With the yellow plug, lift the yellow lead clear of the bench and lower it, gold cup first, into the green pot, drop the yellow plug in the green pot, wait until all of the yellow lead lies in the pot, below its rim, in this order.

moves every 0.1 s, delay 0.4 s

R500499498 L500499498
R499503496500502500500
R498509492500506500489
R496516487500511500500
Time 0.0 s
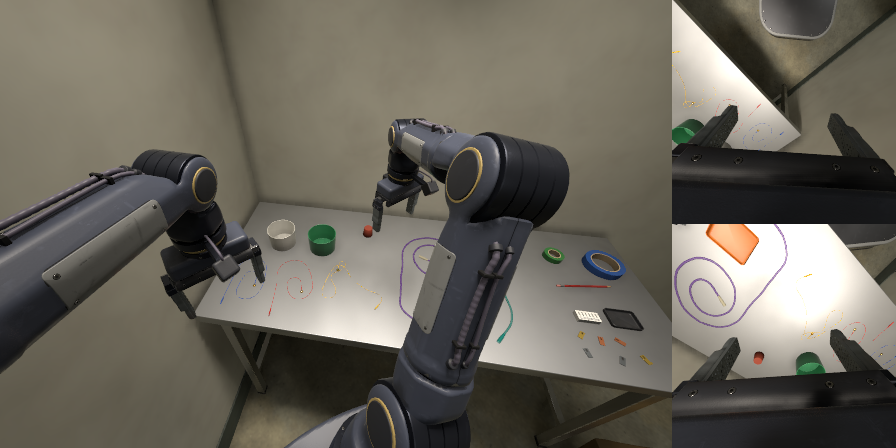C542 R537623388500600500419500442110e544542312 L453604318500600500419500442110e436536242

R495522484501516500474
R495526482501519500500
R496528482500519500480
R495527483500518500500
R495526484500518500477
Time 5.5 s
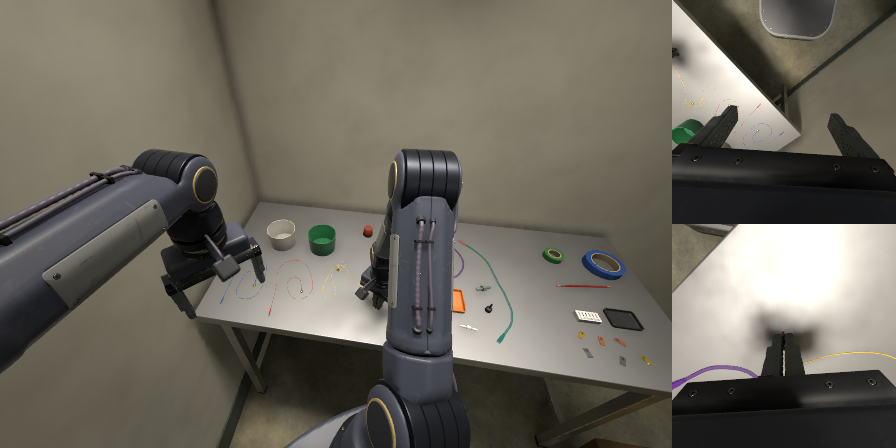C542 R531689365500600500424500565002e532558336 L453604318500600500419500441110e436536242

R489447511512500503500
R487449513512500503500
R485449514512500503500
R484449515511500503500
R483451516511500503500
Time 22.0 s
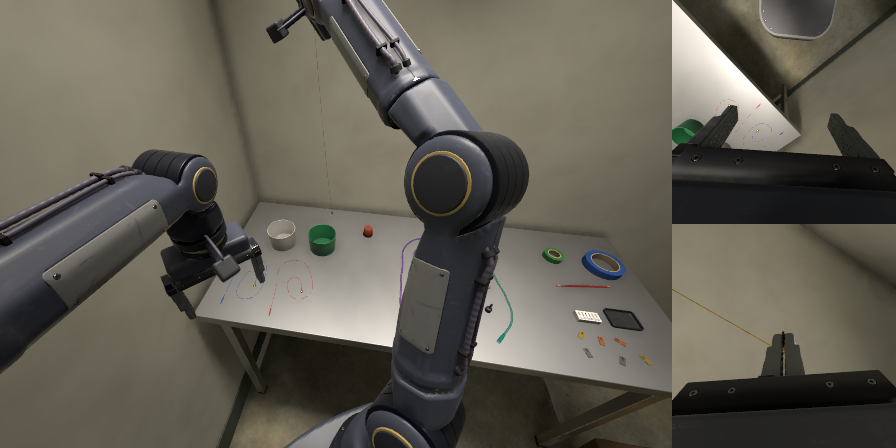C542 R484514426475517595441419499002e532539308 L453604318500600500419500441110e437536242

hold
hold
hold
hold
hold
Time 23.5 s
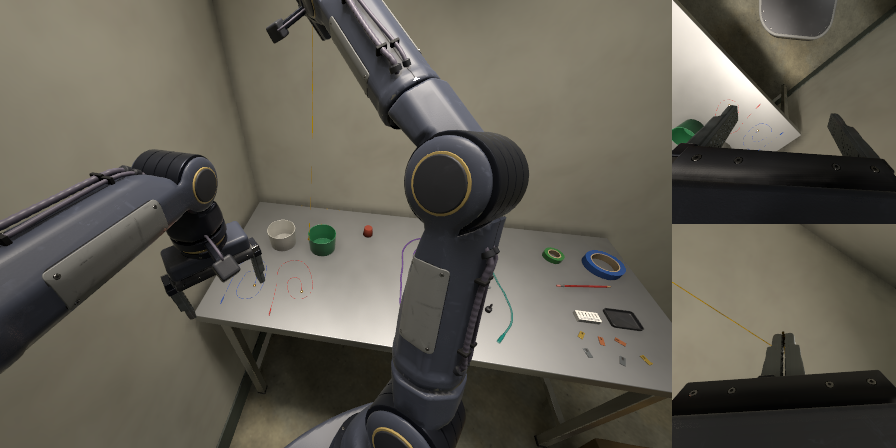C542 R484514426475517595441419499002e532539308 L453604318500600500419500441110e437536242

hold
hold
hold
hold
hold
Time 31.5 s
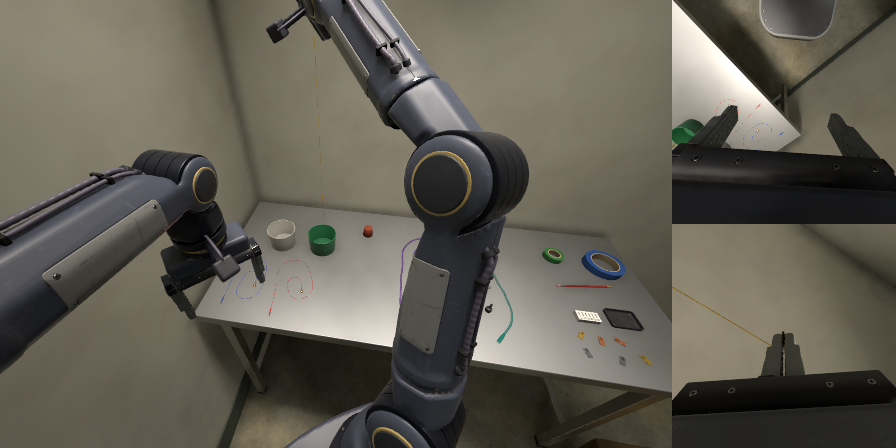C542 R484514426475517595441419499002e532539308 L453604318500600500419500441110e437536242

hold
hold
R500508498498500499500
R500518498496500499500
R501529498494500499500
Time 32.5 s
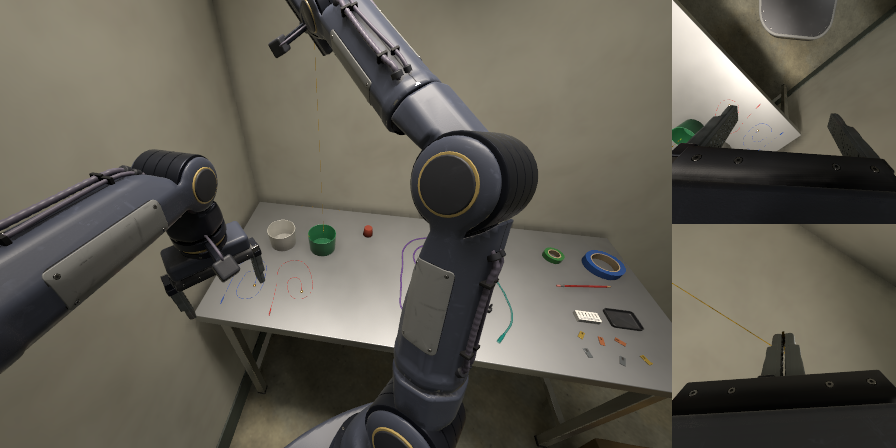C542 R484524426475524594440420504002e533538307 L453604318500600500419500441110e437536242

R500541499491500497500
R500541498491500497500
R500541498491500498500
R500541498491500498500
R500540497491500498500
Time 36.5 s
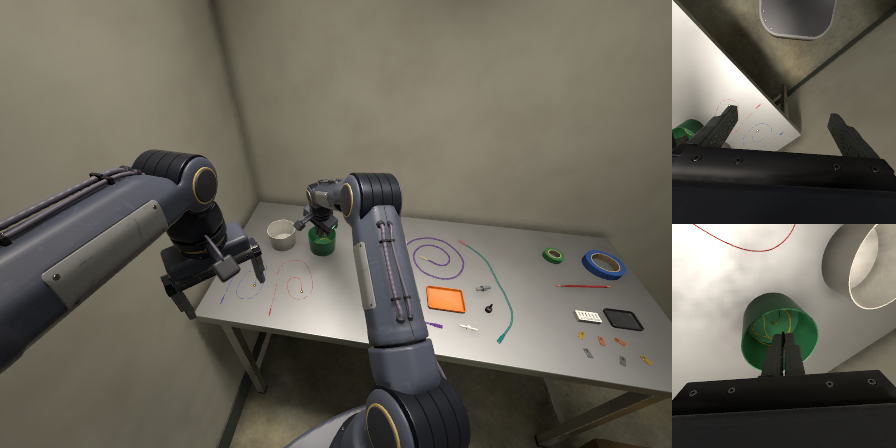C542 R485673426493596528425476561002e515575348 L453604318500600500419500441110e437536241

hold
hold
hold
hold
hold
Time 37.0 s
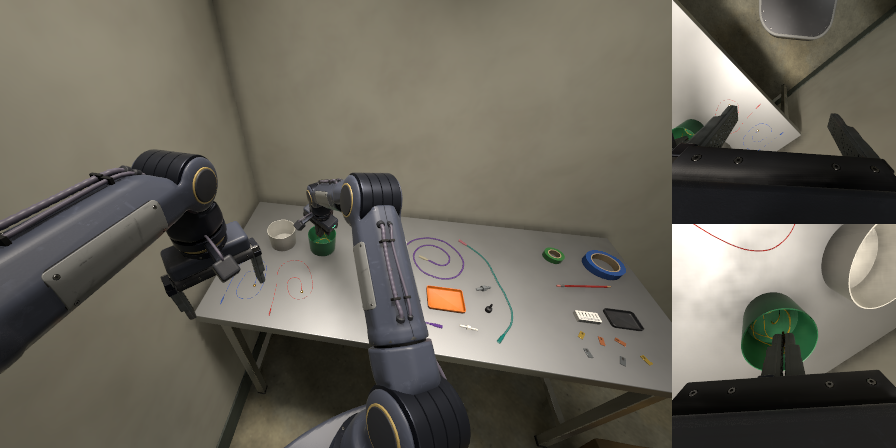C542 R485673426493596528425476561002e515575348 L453604318500600500419500441110e437536241

R500493498500500500508
R501484495
R501473491501500500515
R502463487e510476486
R503458487500500500513
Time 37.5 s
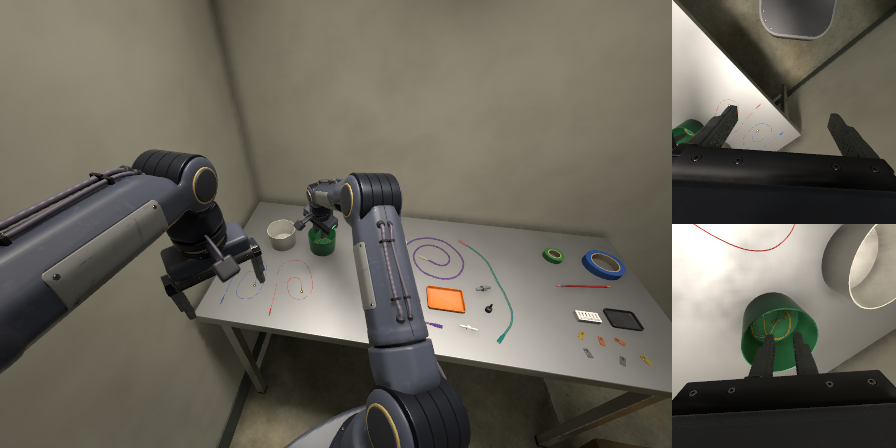C542 R485673426493596528425476561028e515575348 L453604318500600500419500441110e437536241

R504461488
R502470490499500500503
R501480493
R500489495500500500500
R500495497
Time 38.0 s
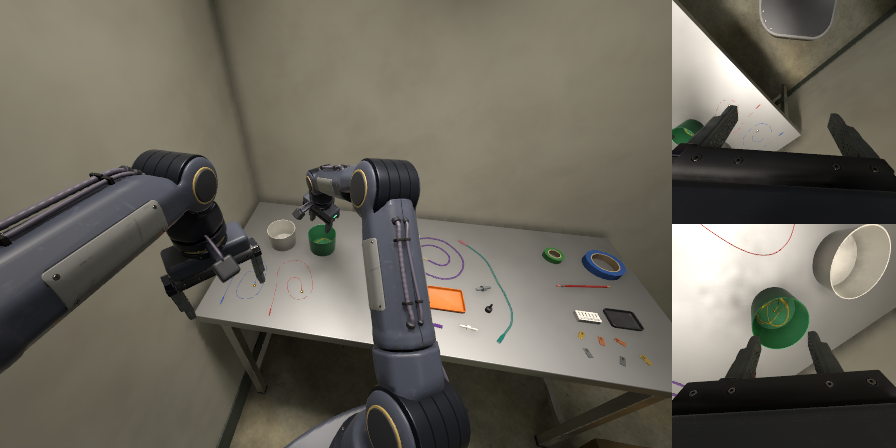C542 R487657421493596529425476561056e519565342 L454604318500600500419500442110e437536242

hold
hold
hold
hold
hold
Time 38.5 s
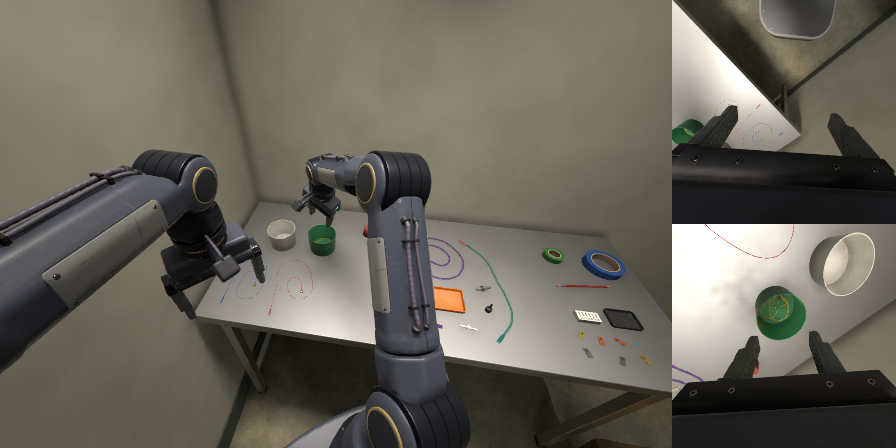C542 R487649419493596528425476561059e521560337 L453604318500600500419500441110e437536242

hold
hold
hold
hold
hold
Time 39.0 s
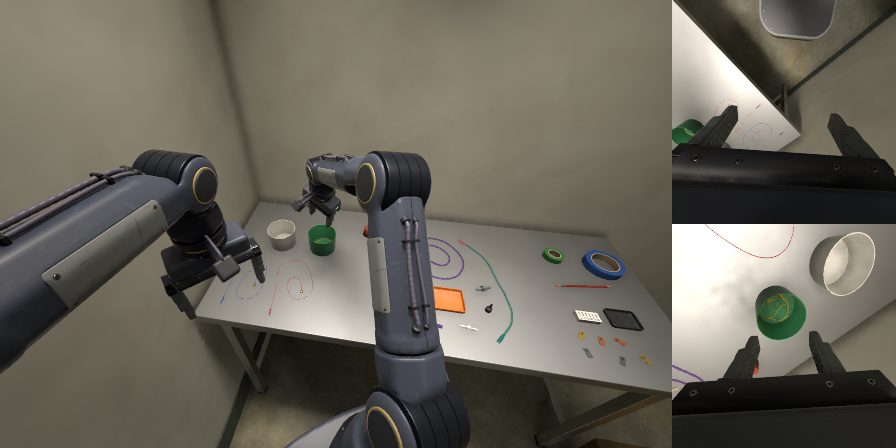C542 R487649419493596528425476561059e521560337 L453604318500600500419500442110e437536242

hold
hold
hold
hold
hold
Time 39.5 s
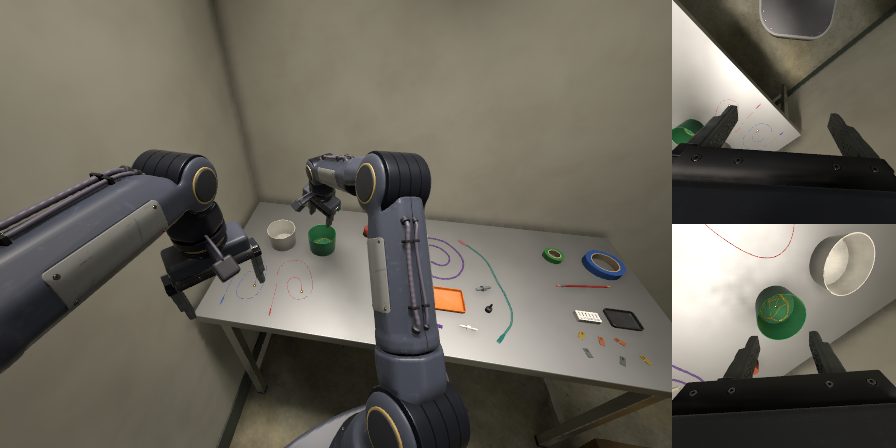C542 R487649419493596528425476561059e521560337 L453604318500600500419500441110e437536242

hold
hold
hold
hold
hold
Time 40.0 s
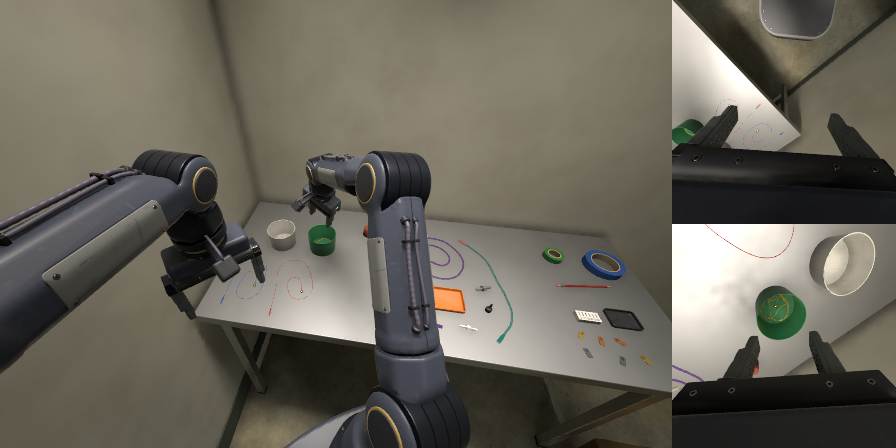C542 R487649419493596528425476561059e521560337 L453604318500600500419500441110e437536242

hold
hold
hold
hold
hold
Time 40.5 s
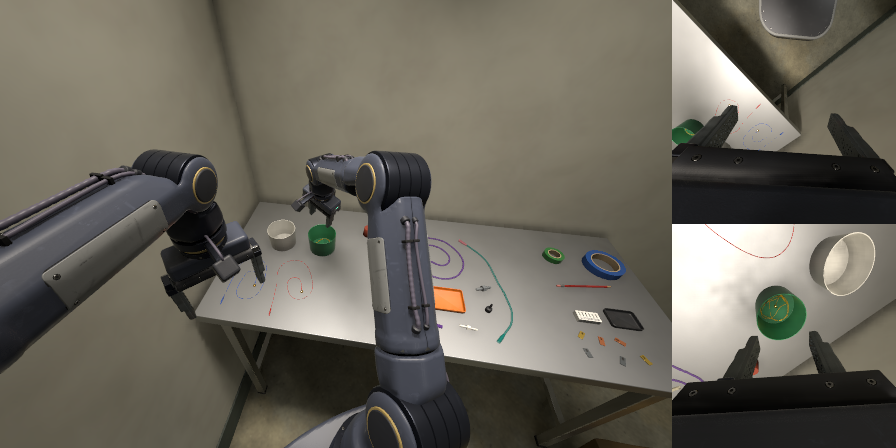C542 R487649419493596528425476561059e521560337 L453604318500600500419500442110e437536242

hold
hold
hold
hold
hold
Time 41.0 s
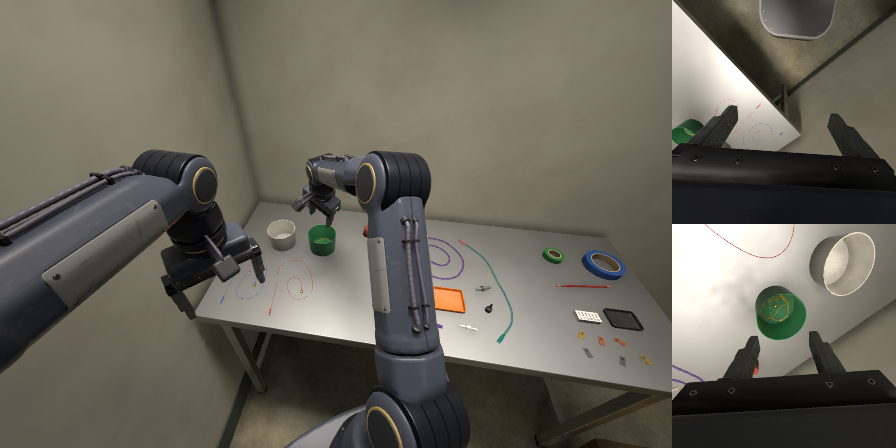C542 R487649419493596528425476561059e521560337 L453604318500600500419500442110e437536242

done
